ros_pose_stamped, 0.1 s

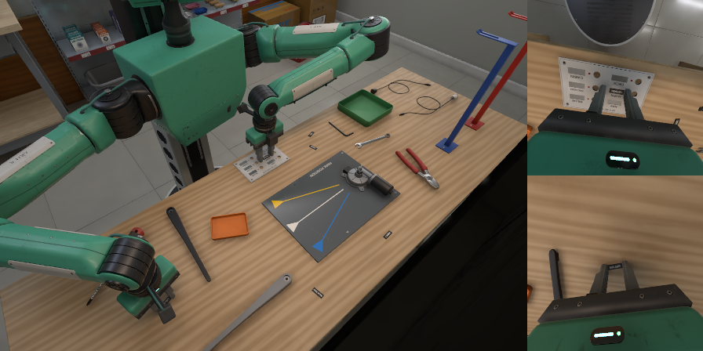R 485 -448 12, 1 1 -100, 13 -99 0, 27. L 342 40 17, 0 0 -100, 15 99 0, 34. Base. Camera 798 -430 694, -45 46 -77, 72 69 -2
right_pose: {position: {x: 0.4847, y: -0.4479, z: 0.0122}, orientation: {x: -0.998, y: -0.067, z: -0.006, w: 0.003}}
right_gripper: {position: 0.0270}
left_pose: {position: {x: 0.3416, y: 0.0402, z: 0.0168}, orientation: {x: 0.074, y: 0.997, z: 0.001, w: 0.000}}
left_gripper: {position: 0.0341}
base: {forward: 0.0000, left: 0.0000, turn_left: 0.000}

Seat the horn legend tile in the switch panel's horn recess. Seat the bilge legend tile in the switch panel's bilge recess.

right_pose: {position: {x: 0.4846, y: -0.4475, z: 0.0108}, orientation: {x: -0.998, y: -0.066, z: -0.006, w: 0.005}}
right_gripper: {position: 0.0213}
left_pose: {position: {x: 0.3417, y: 0.0413, z: 0.0171}, orientation: {x: 0.074, y: 0.997, z: 0.001, w: 0.000}}
